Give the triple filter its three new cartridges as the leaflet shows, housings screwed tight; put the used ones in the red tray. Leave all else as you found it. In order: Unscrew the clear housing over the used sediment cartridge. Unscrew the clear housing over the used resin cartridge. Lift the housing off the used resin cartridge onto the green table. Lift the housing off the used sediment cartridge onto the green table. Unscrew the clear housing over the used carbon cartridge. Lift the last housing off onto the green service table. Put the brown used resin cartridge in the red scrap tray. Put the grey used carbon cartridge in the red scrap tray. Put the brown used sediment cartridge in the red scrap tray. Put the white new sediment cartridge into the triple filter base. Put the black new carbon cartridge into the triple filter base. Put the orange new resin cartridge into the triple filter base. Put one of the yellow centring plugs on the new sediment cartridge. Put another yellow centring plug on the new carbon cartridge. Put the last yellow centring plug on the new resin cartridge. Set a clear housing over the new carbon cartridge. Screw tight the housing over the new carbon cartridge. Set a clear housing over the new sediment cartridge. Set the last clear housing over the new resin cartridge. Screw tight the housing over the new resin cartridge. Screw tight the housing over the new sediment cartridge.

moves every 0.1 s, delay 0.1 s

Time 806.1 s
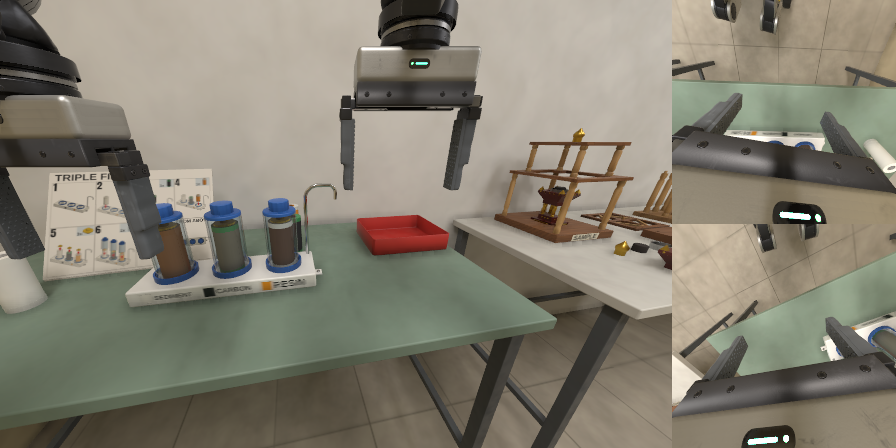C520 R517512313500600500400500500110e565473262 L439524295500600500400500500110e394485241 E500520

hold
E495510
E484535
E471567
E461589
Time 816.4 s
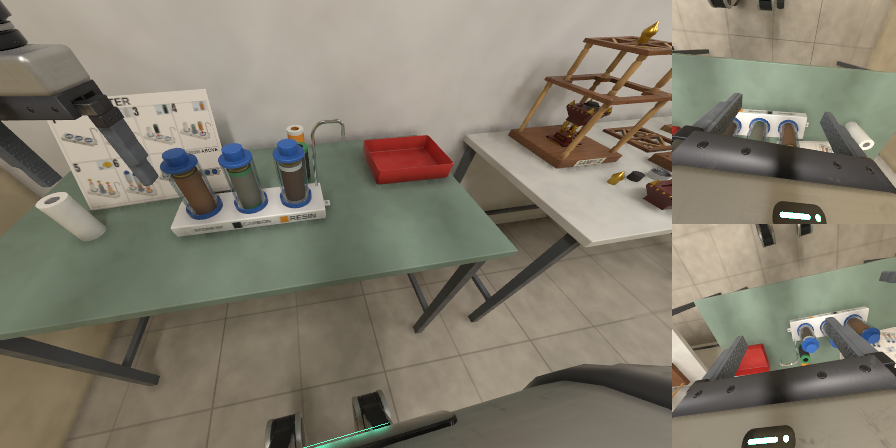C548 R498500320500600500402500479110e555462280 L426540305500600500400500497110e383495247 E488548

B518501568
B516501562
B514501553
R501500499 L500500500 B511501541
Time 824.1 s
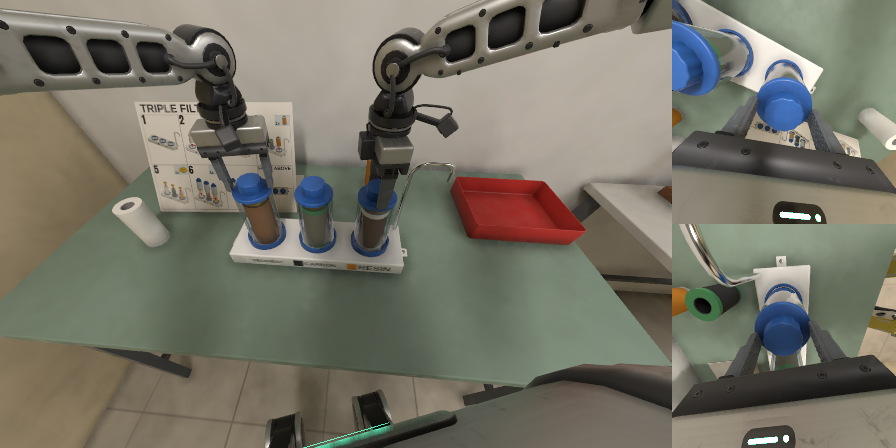C548 R519570335500600500513500401046e579491303 L455570340500600500402500481048e412504283 E488548

R500500499500459500490 L500500500500459500490e503493499
R500500499499448500490 L500500500500449500490
R500500499499443500490 L500499500500444500490
R500500499500442500500 L500499500500442500500e506489498
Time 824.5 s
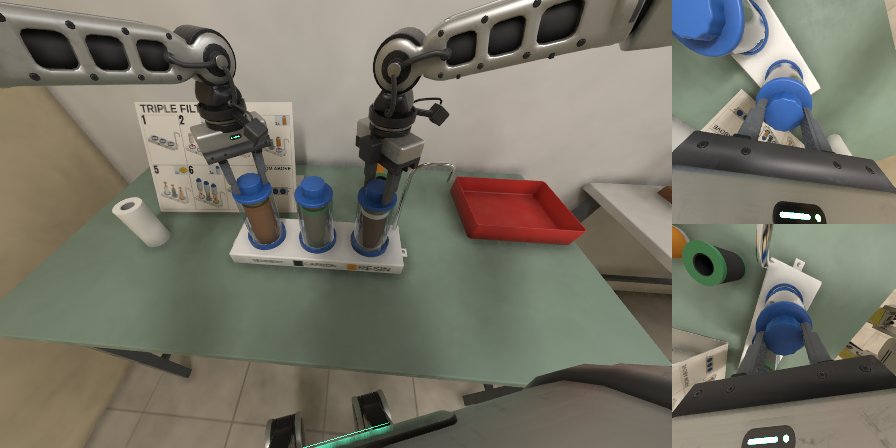C548 R519570335500600500570501428046e582497304 L455570340500600500432500427047e413502282 E488548

R500500499500442500500 L500499500500442500500
R499500499500442500500 L500499500500442500500
R499500499500442499500 L500499500500442500500
R499500499500442499500 L500499500500442500500e509488499
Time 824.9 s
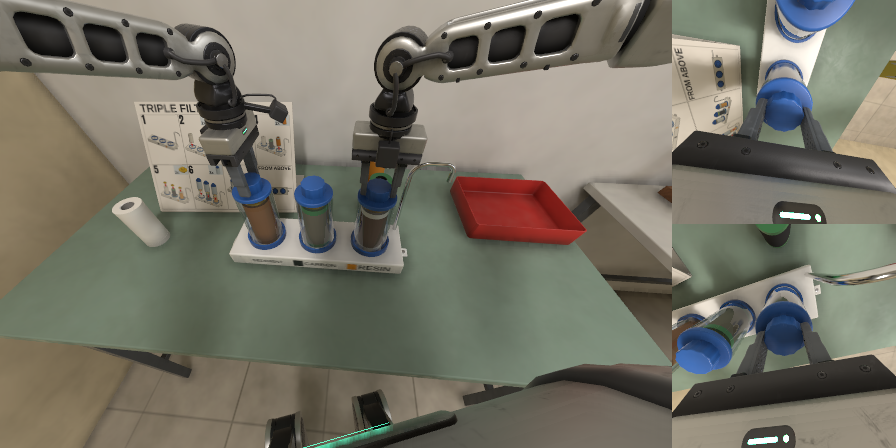C548 R519570335500600500600500508046e584501305 L455570340500600500514500401047e415497282 E488548

R499500499500442499500 L500499500500442500500
R499500499500442500500e500504502 L500499500500442500500e503497500
R499500499500441500500 L500499500500442500500e499503501
R499500499500441500500 L500499500500442500500
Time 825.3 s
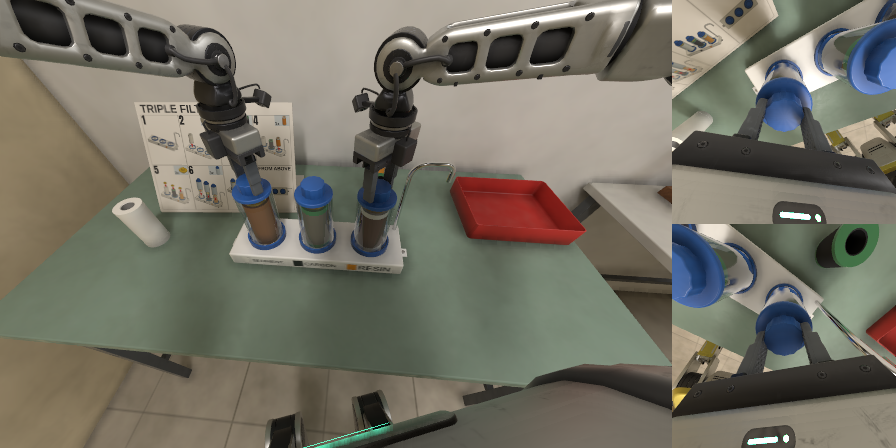C548 R519570335500600500557500582046e585504306 L455570340500600500585500448047e417495281 E488548

R499500499500442500500 L500499500500442500500e500500500
R499500499500442500500 L500499500500442500500
R499500499500442500500 L500499500500442500500e500501501
R499500499500442500500 L500499500500442500500
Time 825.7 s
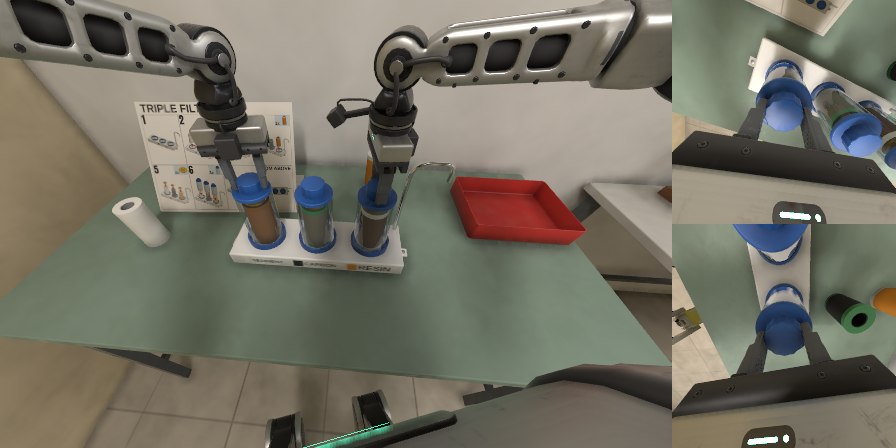C548 R520570335500600500472500596046e585507307 L455570340500600500595500533047e417495281 E488548

R499500498500442500500e501503500 L500499500500442500500e500500500
R499500498500442500500 L500499500500442500500
R499500498500442500500 L499499500500443500500e498502500
R499500498500446500500 L500499500500446500500
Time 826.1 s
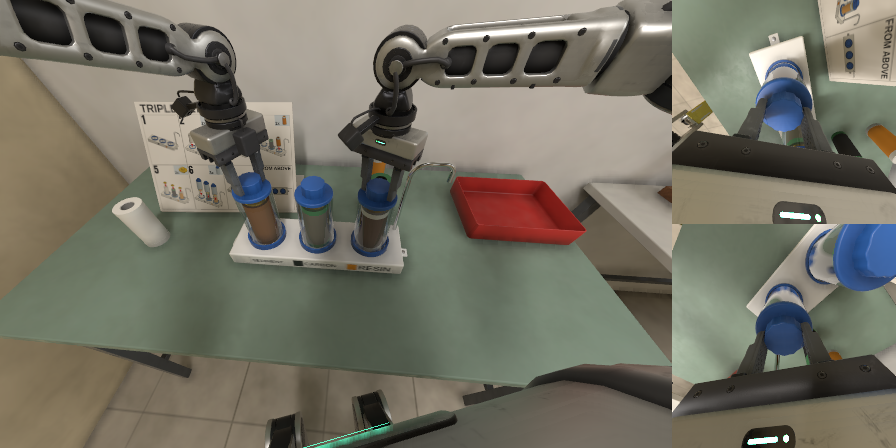C548 R520570335500600500408500540046e586509307 L455570340500600500535500594047e418495281 E488548

R499500498500453500500 L500499500500453500500
R499500498500468500500 L500500500500468500500
R499500498499483500500 L500500500500483500500
R499500498499493500500 L500500500500493500500
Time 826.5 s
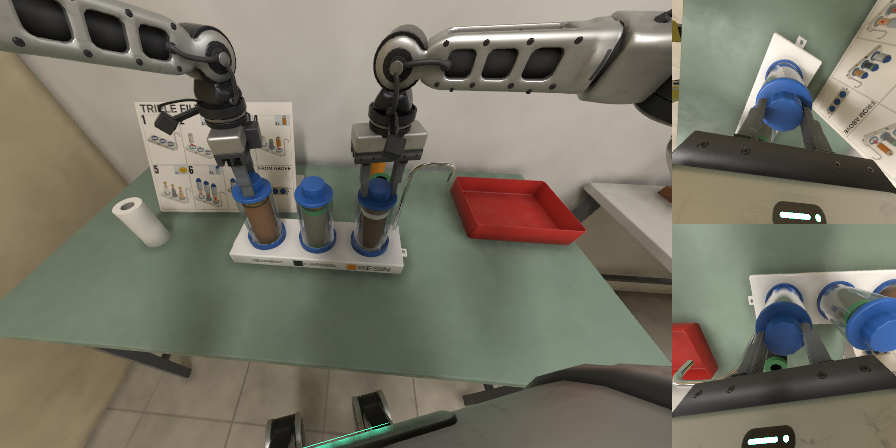C548 R519570335500600501402500482046e586511308 L455570340500600500477500597047e419493281 E488548

hold
hold
R500500500500500500500
hold
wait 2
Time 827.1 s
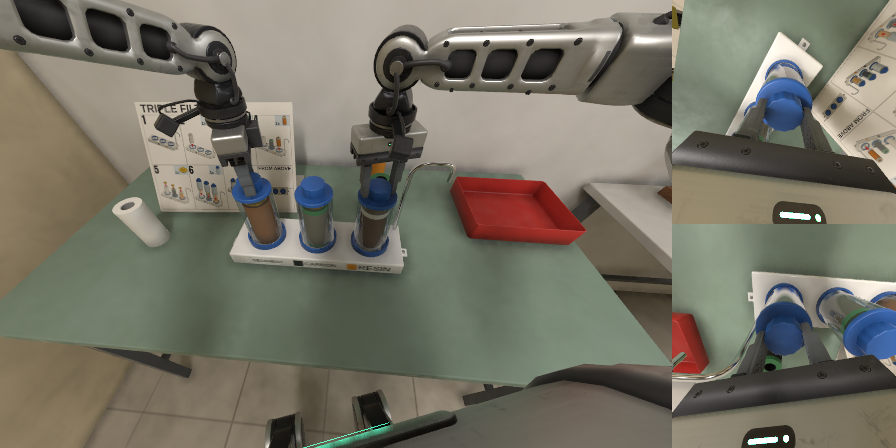C548 R519570335500600501402500478046e586511308 L455570340500600500473500596047e419493281 E488548

R500500499500505500514 L500500500500504500513
R499500498499512500500 L500500500500511500500
R499500498499526500500 L500500499500526500500
R500500500500540500500 L499500499500541500500
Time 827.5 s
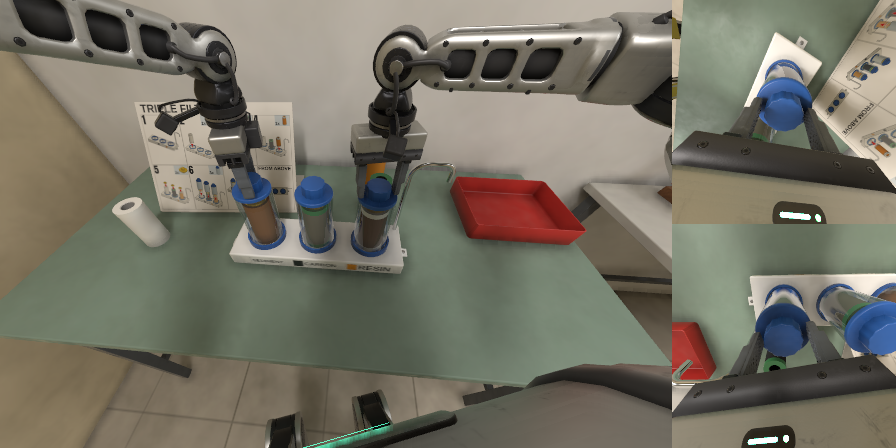C548 R519570335500600499400500499060e586511308 L455570340500600500493500600060e418494281 E488548

R500500500501550500500 L499500500500551500500
R500500500501556500500e500493498 L500500500500556500500
R500500500500558500500 L500500500500557500500
R500499500500558500500 L500500500500558500500
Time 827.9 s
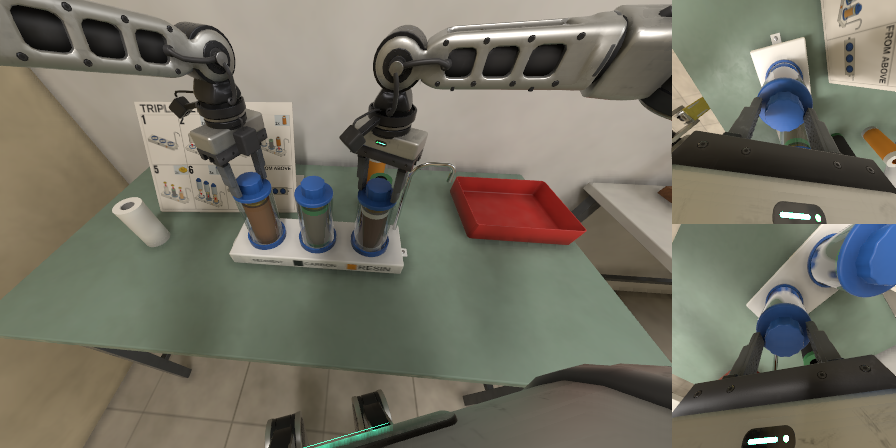C548 R519570335500600500430500572060e586509307 L455570340500600500568500573060e415498282 E488548

R500500500500558500500 L500500500500558500500
R500500500500558500500e499493498 L500500500500558500500e496505501
R500500500500558500500 L500500500500558500500
R500500500500558500500 L500500500500558500500
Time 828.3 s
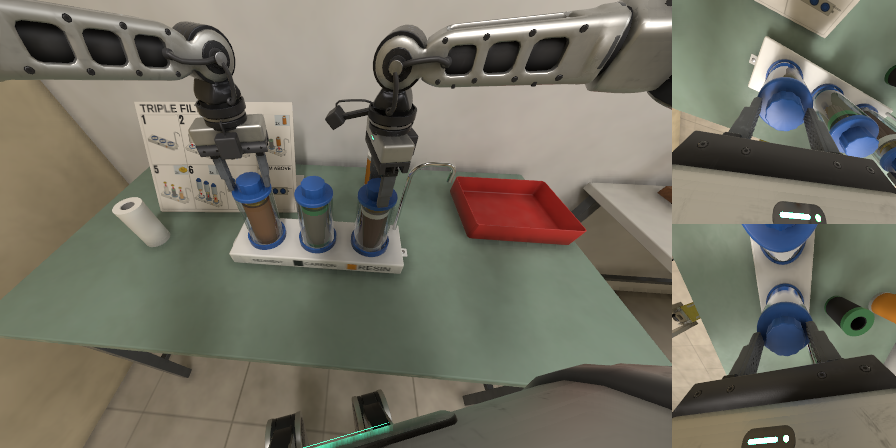C548 R519570335500600500511500599060e585506307 L455570340500600500600500494060e413502282 E488548

R500500500500558500500e499493498 L500501500500558500500
R500500500501558500500 L500500500500558500500
R500500500501558500500 L500500500500558500500
R500500500500558500500 L500500500500558500500
